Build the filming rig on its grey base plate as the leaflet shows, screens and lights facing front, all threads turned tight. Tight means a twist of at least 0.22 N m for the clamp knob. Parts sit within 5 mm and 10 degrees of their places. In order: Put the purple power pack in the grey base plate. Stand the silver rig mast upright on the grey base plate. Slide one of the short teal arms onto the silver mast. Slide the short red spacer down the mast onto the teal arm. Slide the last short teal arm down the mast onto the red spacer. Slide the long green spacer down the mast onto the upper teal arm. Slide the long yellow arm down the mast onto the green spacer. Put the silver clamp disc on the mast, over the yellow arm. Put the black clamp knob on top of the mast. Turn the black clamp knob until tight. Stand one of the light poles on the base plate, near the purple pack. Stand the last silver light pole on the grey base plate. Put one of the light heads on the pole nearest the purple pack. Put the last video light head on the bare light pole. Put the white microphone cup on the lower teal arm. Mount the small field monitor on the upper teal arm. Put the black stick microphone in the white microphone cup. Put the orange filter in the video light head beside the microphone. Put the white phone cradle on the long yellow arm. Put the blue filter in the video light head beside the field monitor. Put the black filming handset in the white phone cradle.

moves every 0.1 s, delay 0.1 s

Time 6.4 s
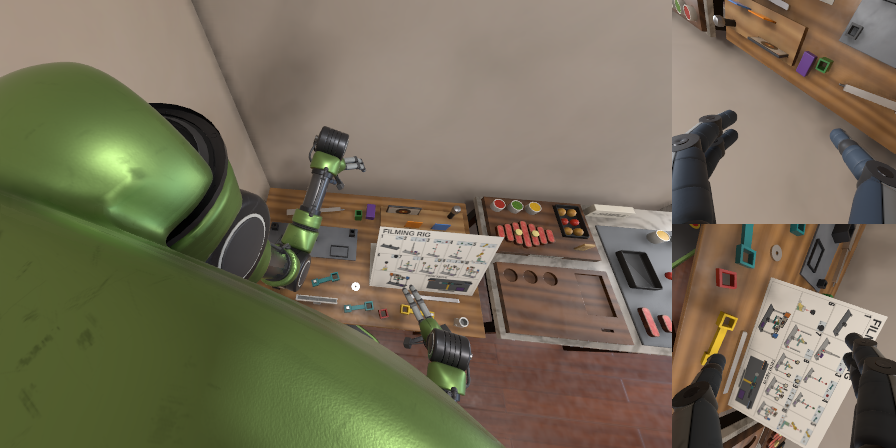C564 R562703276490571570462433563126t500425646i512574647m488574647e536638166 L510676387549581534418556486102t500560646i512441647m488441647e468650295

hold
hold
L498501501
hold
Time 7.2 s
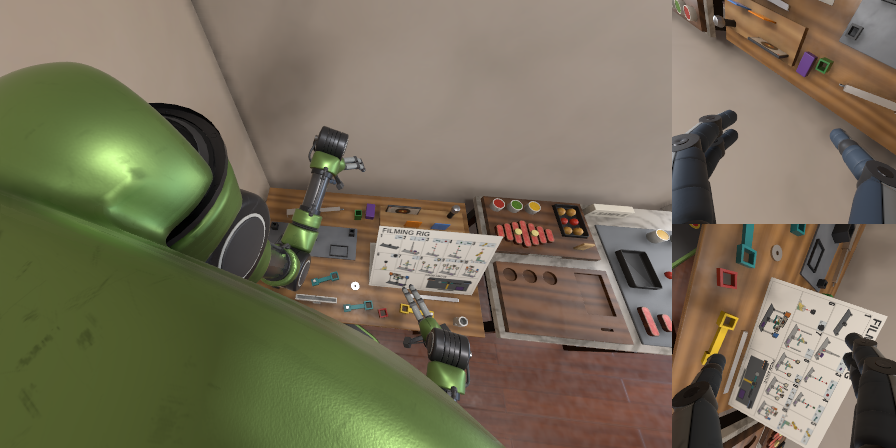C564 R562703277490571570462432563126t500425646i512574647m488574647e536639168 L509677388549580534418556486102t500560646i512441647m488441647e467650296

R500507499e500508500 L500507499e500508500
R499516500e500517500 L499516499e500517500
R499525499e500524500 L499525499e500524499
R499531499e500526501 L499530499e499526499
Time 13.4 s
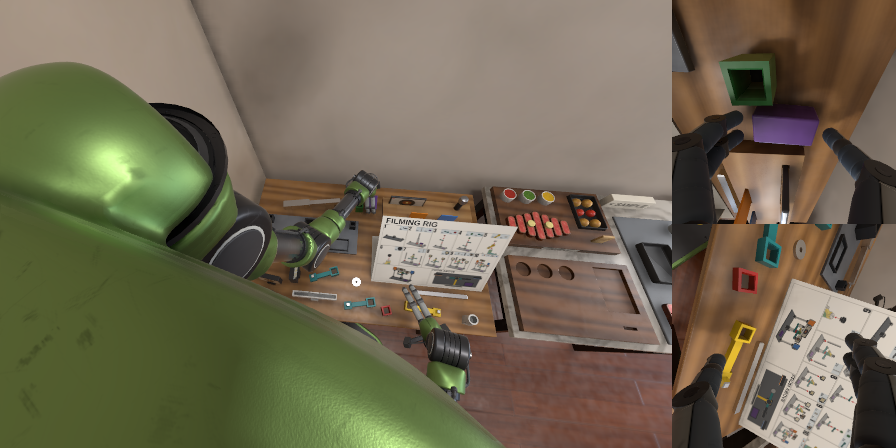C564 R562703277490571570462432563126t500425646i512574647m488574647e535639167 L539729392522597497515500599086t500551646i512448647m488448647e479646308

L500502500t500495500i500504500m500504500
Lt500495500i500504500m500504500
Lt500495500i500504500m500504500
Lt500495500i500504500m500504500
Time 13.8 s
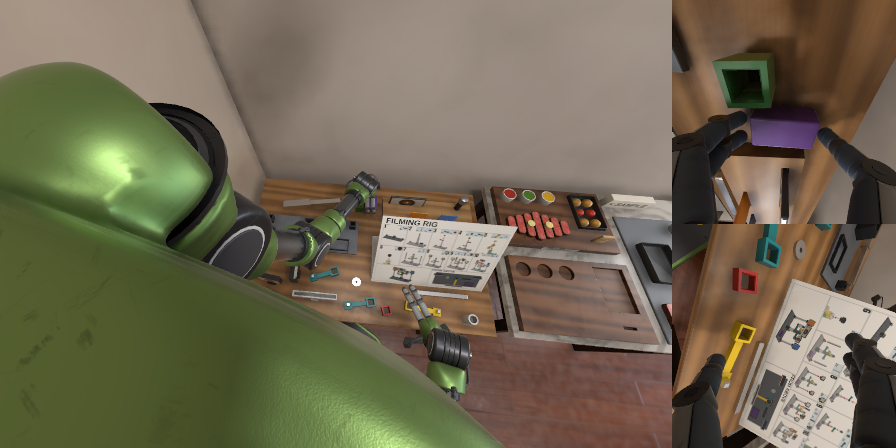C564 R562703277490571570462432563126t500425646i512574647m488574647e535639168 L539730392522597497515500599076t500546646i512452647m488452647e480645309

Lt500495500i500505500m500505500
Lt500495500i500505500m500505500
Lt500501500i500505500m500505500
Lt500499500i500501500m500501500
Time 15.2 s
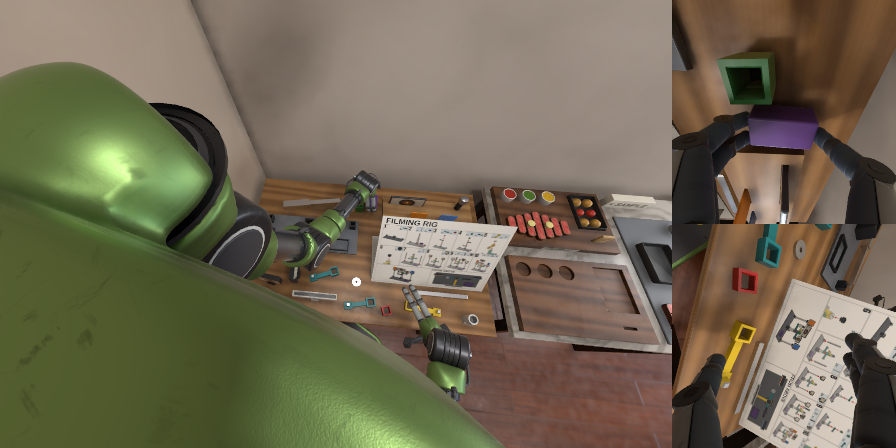C564 R562703277490571570462432563126t500425646i512574647m488574647e535638167 L539728392522597497515500599064t500539645i512458647m488458647e479646307

L494470491500492500500
L490471488500489500500
L487475483500484500500
L485478480500481500500
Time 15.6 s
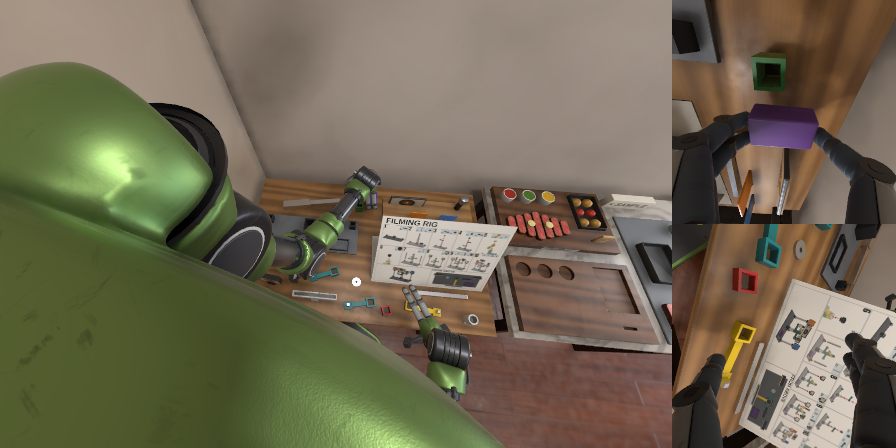C564 R562703277490571570462432563126t500425646i512574647m488574647e535638167 L537719389522597499507500600064t500539645i512458647m488458647e476648302

L483481477500478500500
L482483477500477500500
L481486476500477500500
L481489477500477500500
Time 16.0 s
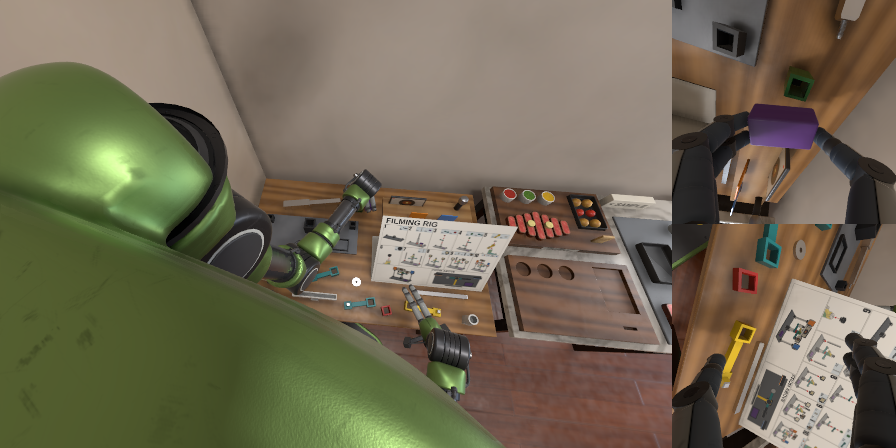C564 R562703277490571570462432563126t500425646i512574647m488574647e535639168 L532712383522597504483500598064t500539645i512458647m488458647e471650294

L481491477500477500500
L482492477500477500500
L481493476500477500500
L482494476500477500500
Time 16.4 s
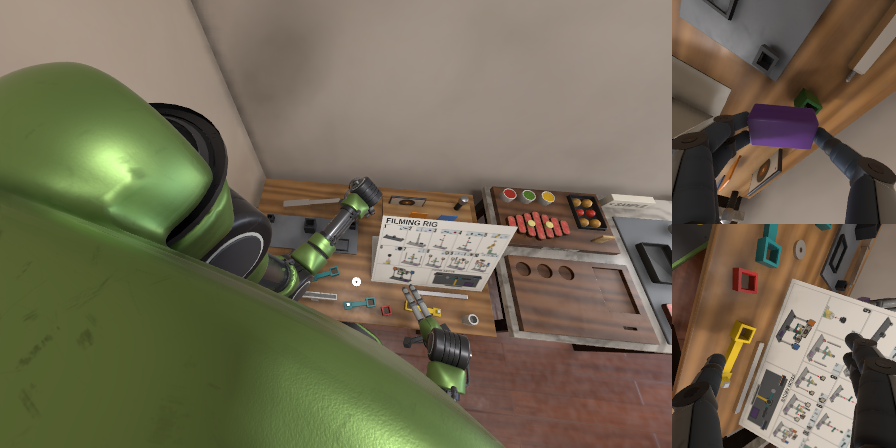C564 R562703277490571570462432563126t500425646i512574647m488574647e535639168 L525709375520597511456499590064t500539645i512458647m488458647e467652287

L482494476500477500500
L482495476499477500500
L482494477499477500500
L481495477499477500500
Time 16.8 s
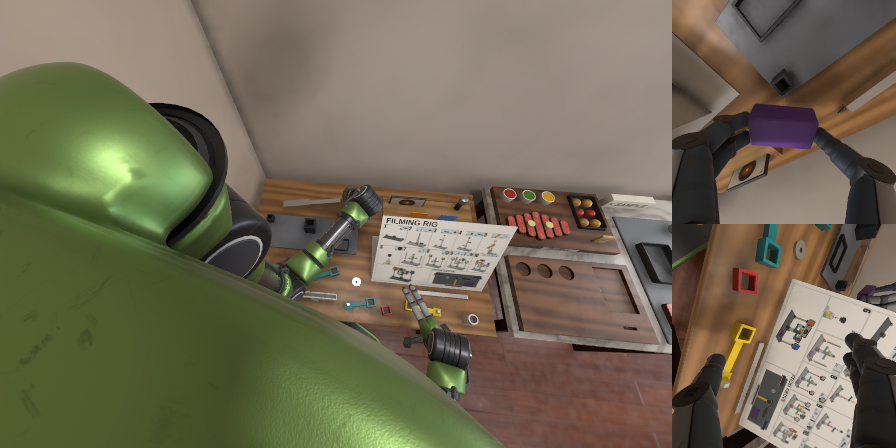C564 R562703277490571570462432563126t500425646i512574647m488574647e535639168 L519707367517597516433500574064t500539645i512458647m488458647e463652282

L482496477500477500500
L482498477500477500500
L482500476500477500500
L482502477500477500500
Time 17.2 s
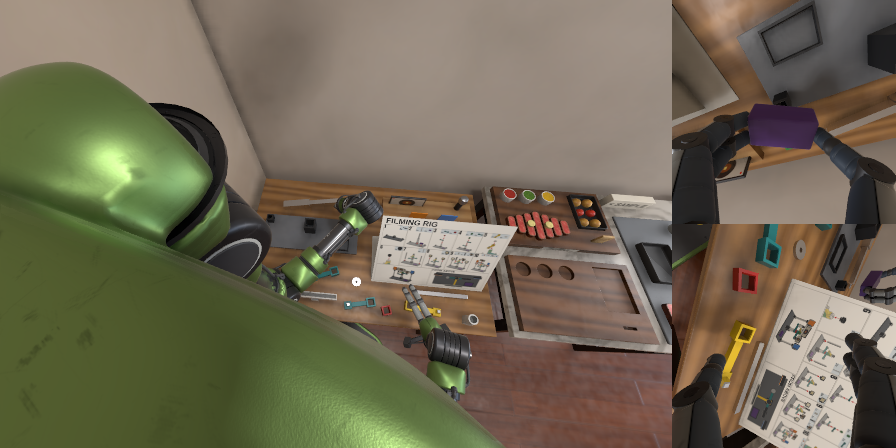C564 R562703277490571570462432563126t500425646i512574647m488574647e535639168 L513706359512597520415500553064t500539645i512458647m488458647e460652278

L482505477499477501500
L483506478499478500500
L484510480499480500500
L487513483500484500500
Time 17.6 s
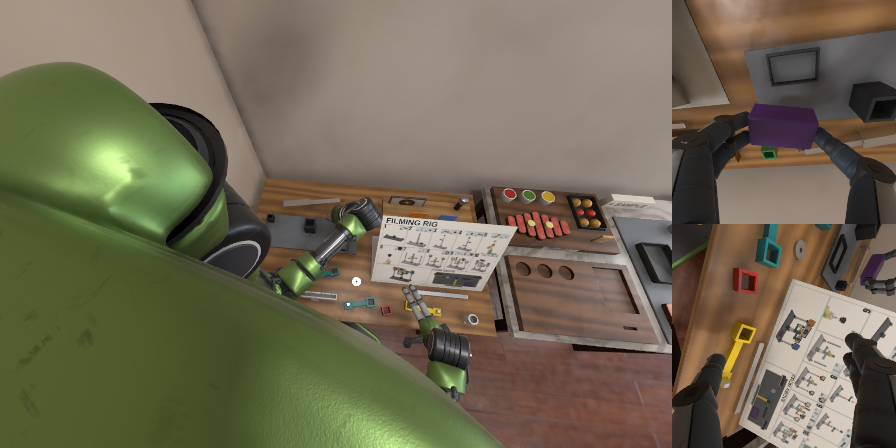C564 R562703277490571570462432563126t500425646i512574647m488574647e535639168 L507707352506597522404500528064t500539645i512458647m488458647e457652276

L491514488500489500500
L494513492500493500500
L496510496499496500500
L498506498
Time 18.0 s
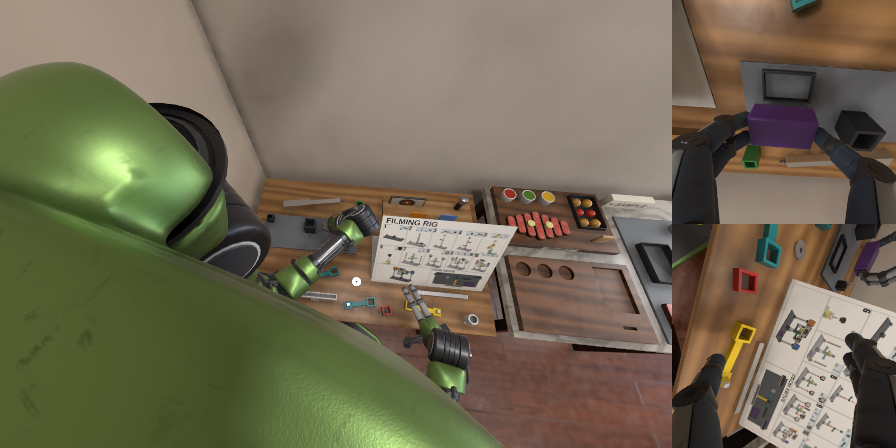C564 R562703277490571570462432563126t500425646i512574647m488574647e535639168 L503712347503597523401500512064t500539645i512458647m488458647e455652274

hold
hold
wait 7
L500500500
hold
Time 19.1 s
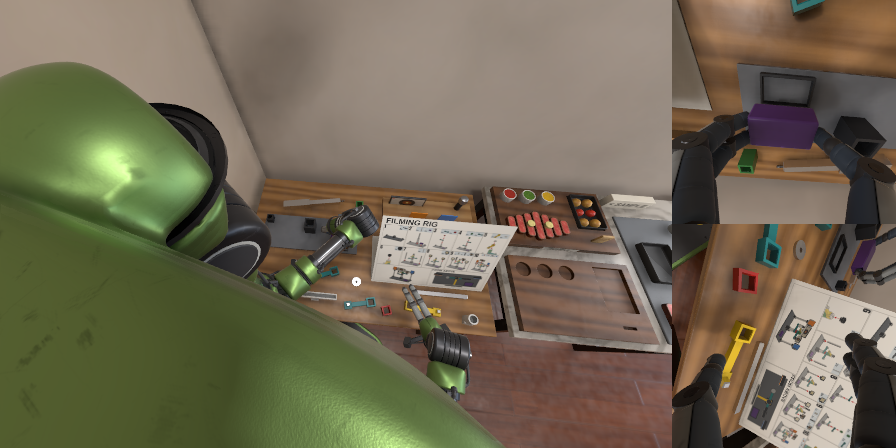C564 R562703277490571570462432563126t500425646i512574647m488574647e535639168 L502714347502597522401500511064t500539645i512458647m488458647e455652274

hold
hold
L499507496501500500500
L499515493502499500500
L498520490
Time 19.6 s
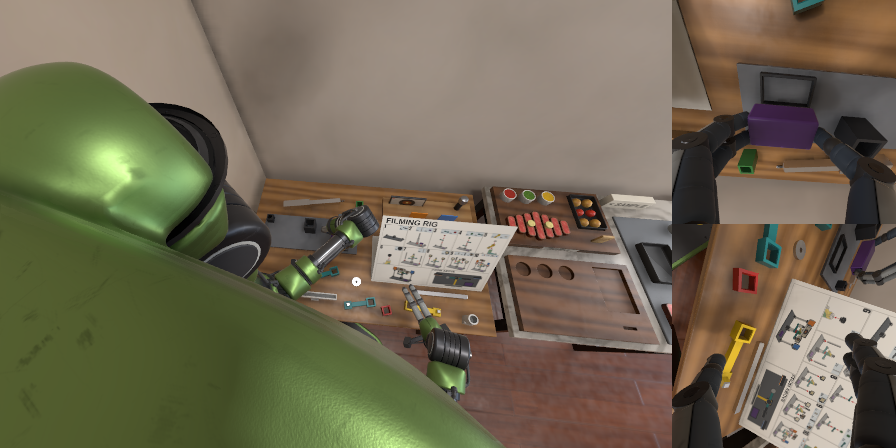C564 R562703277490571570462432563126t500425646i512574647m488574647e535639168 L503714347503597522401500511064t500539645i512458647m488458647e455652274

L498519490
L499514492501500500500
L499510495
L500508497
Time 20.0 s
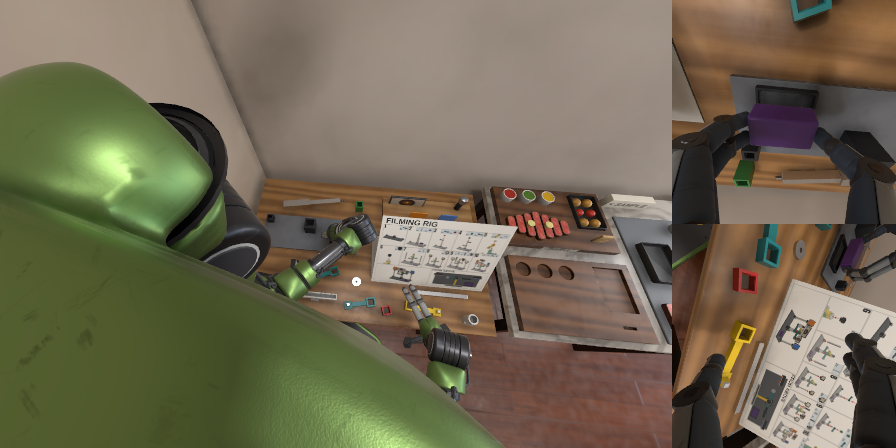C564 R562703277490571570462432563126t500425646i512574647m488574647e535639168 L502721344502597524400500510064t500539645i512458647m488458647e454652274

L500508499
L500509499
L500509500
L500509499
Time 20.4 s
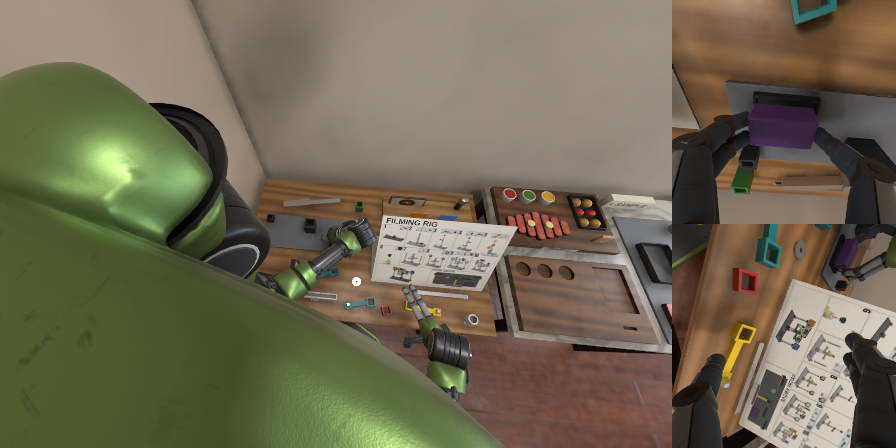C564 R562703277490571570462432563126t500425646i512574647m488574647e535639168 L502724343502597525400500510064t500539645i512458647m488458647e454652274

L500508499
L499508499
hold
hold
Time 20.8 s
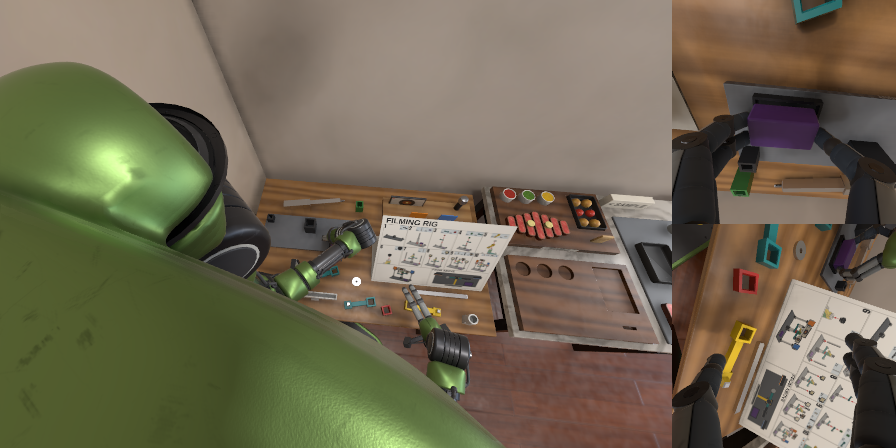C564 R562703277490571570462432563126t500425646i512574647m488574647e536639168 L503725344503597525400500510064t500539645i512458646m488458646e455652275

L499496499
L499484500
L500472506499500500500
L500465511498500500500
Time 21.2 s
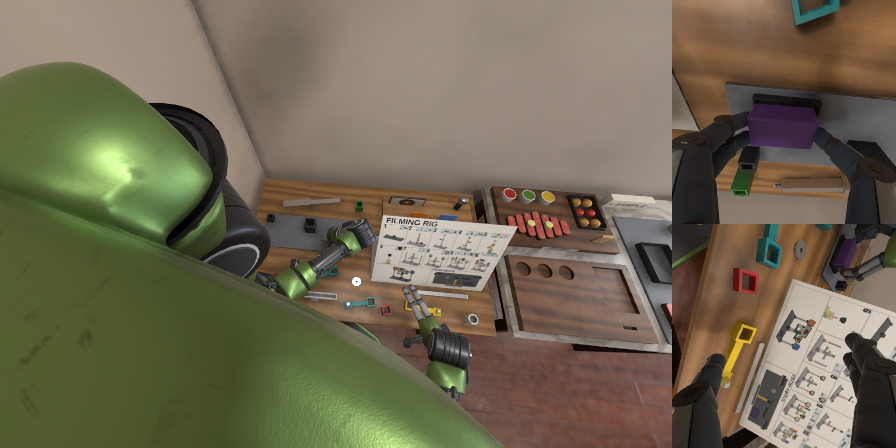C564 R562703277490571570462432563126t500425646i512574647m488574647e535639168 L502724343502597524400500510064t500539645i512458646m488458646e454652274

L500472511
L500482507
L500492503
hold
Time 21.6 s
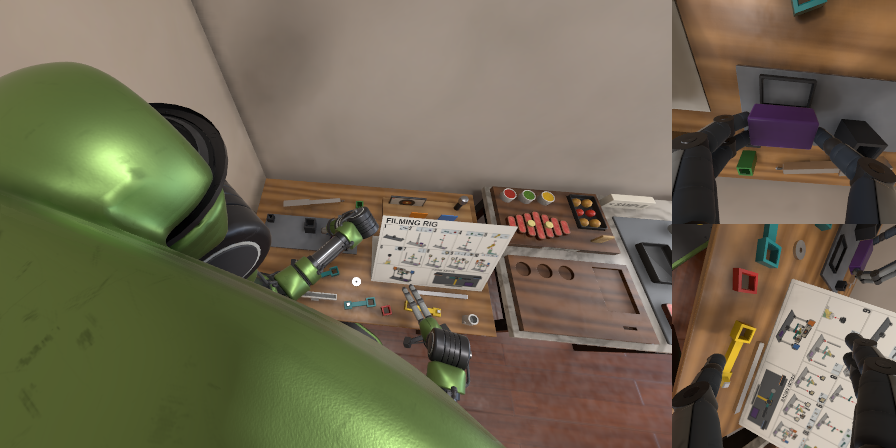C564 R562703277490571570462432563126t500425646i512574647m488574647e535639168 L502714347503597523400500510064t500539645i512458646m488458646e455652274

hold
hold
hold
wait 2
L499507496501501500500
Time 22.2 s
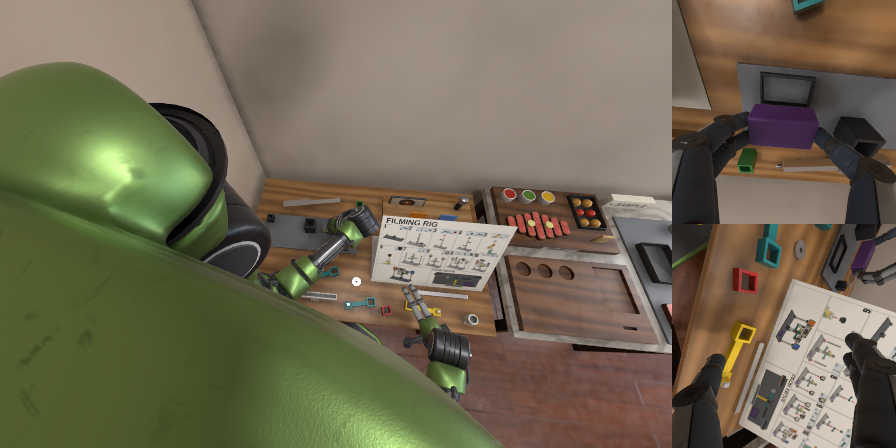C564 R562703277490571570462432563126t500425646i512574647m488574647e535639168 L502714347502597523400500510064t500539645i512458646m488458646e455652275

L498516492502501500500
L497521489503500500500
L496520489503500500500
L497514492
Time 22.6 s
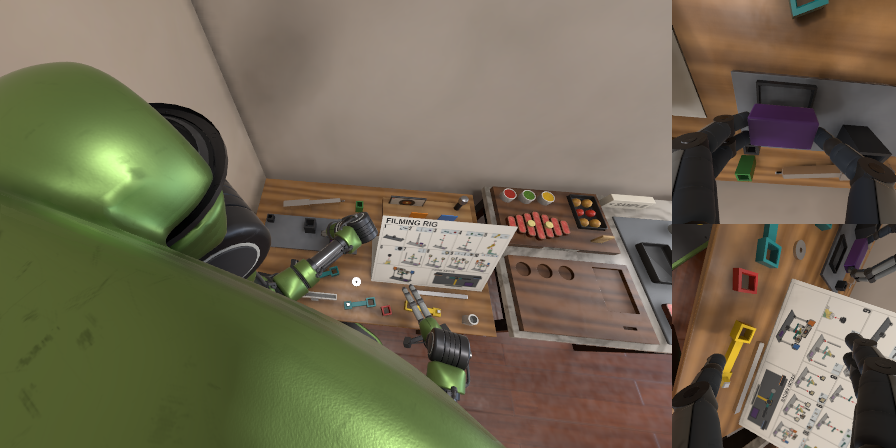C564 R562703277490571570462432563126t500425646i512574647m488574647e535639168 L502718345502597524401500511064t500539645i512458646m488458646e454652273

L498510494
L499508497501500500500
L500509498
L500509499
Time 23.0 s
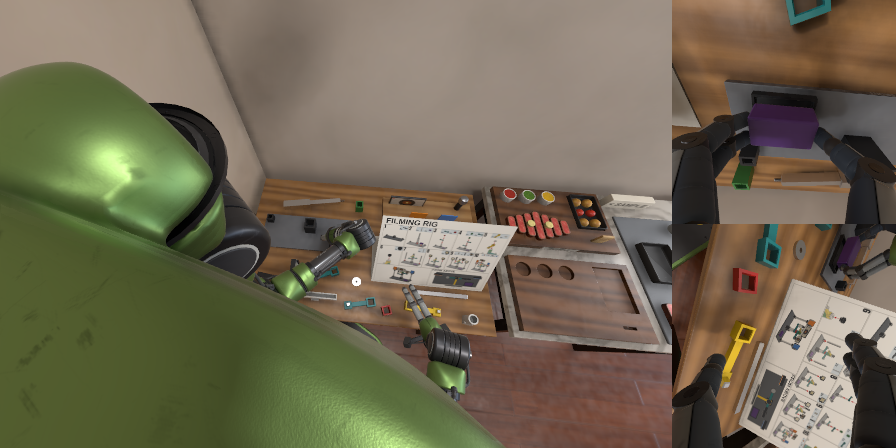C564 R562703277490571570462432563126t500425646i512574647m488574647e535639168 L501723343502596526401500511064t500539645i512458646m488458646e453651273

L500509500
L500506500
hold
hold
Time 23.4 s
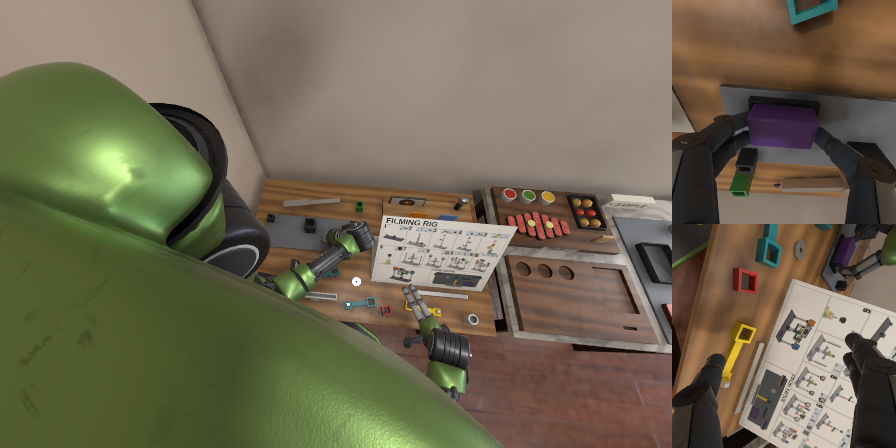C564 R562703277490571570462432563126t500425646i512574647m488574647e535639168 L501726343502596527401499510064t500539645i512458646m488458646e453651273

hold
L499502500
L499504500
hold
hold
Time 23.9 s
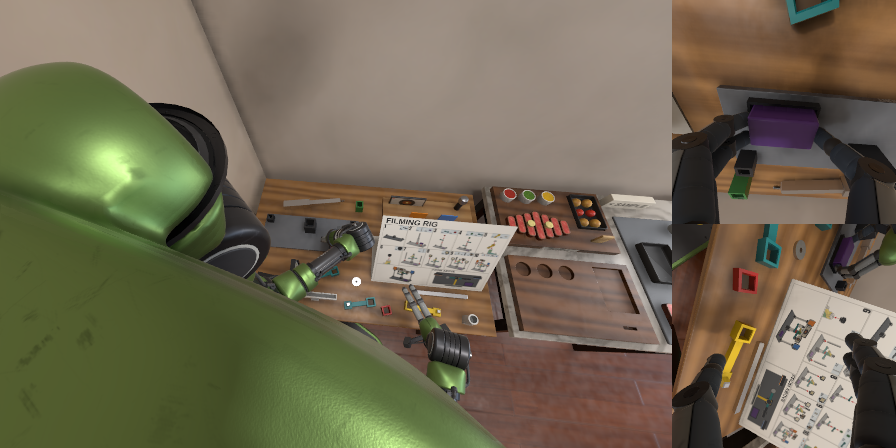C564 R562703277490571570462432563126t500425646i512574647m488574647e535639168 L501727343502596527401499510064t500539645i512458646m488458646e453652273

hold
Lt500478496i500517498m500517498
Lt500492499i500506500m500506500
Lt500501500i500499500m500499500
L500498499t500502500i500498500m500498500
R498500499500497498500 L500492497t500503500i500497500m500497500
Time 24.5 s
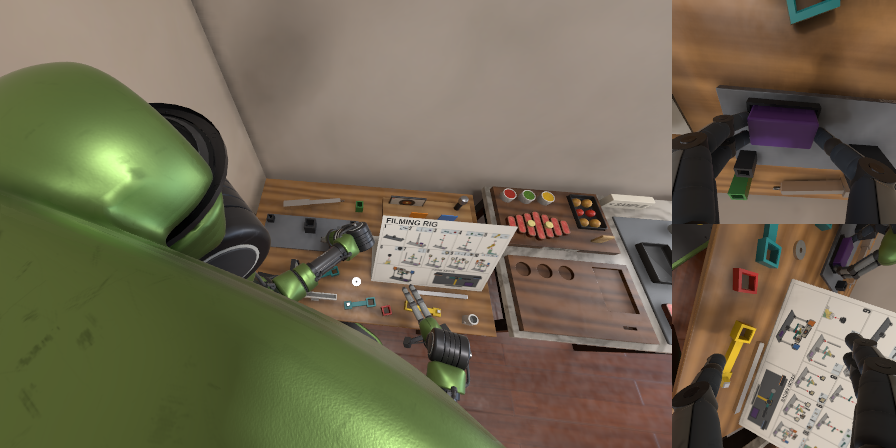C564 R562703277490571570462432563126t500425646i512574647m488574647e535639168 L501727343502596527401500510066t500540645i512457647m488457647e453652273

R497500498500493496500 L500485496t500504500i500496500m500496500
R495500497500488494500 L500477495500499499500t500514500i500489500m500489500
R494500496500485492500 L501472496499499498500t500515500i500489500m500489500
R494500496501483491500 L506472503498497496500i500492500
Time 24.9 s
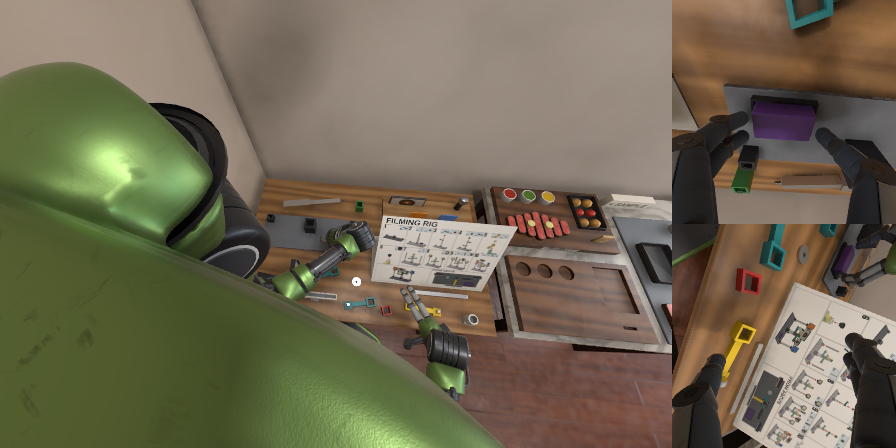C564 R561703277488571569455434560126t500425646i512574647m488574647e536638167 L501723342503596527401500510077t500546645i512452647m488452647e452651272

R493500495501481490500 L513475512496495493500t500505500
R493500495501480490500 L521482525494492489500
R493500496500480490500 L527488534492490487500
R493500496500480490500 L532492539491489484500
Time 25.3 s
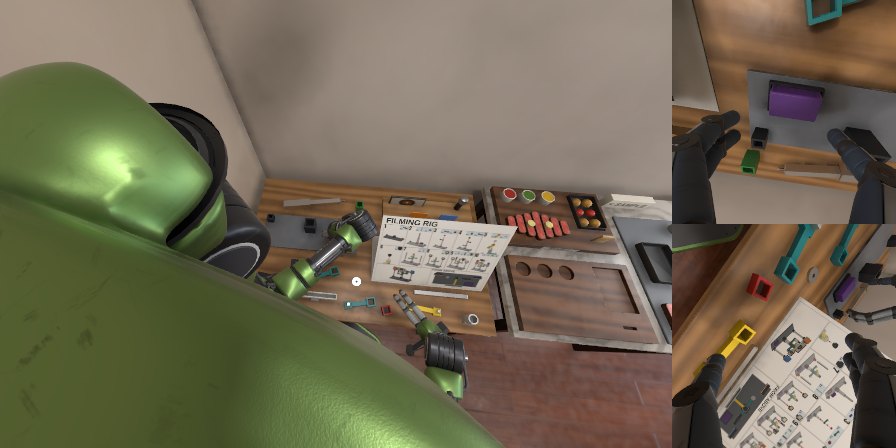C564 R559704275482572567439439550126t500425646i512574647m488574647e538637165 L505715344507597524400506506096t500557645i512445647m488444647e455652274

R492500496500480490500 L534494539491488483500
R492500496501480490500 L535495534491488482500
R492500495501480489500 L537495528491487482500
R492500495501480489500 L538494522490487482500
